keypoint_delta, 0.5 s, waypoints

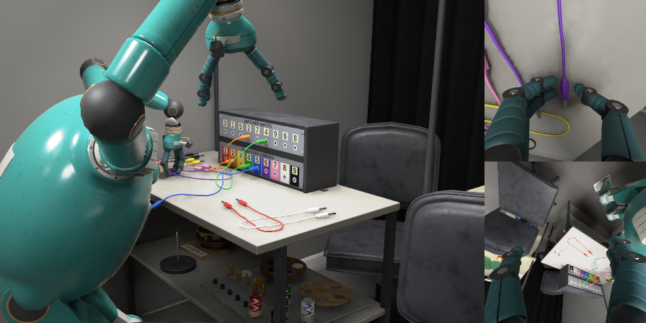R -3 98 959, 16 94 31, -96 7 27, 126, tips 0 -75 146, 12 74 147, -12 74 147. L -262 472 1834, -6 100 5, -50 1 -87, 26, tips 0 22 146, 12 -21 147, -12 -21 146. Base. Camera 490, 0 23 97, 100 0 0

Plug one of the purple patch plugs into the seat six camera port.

L500502500505500508495500492t500495500i500504500m500504500 B500500500
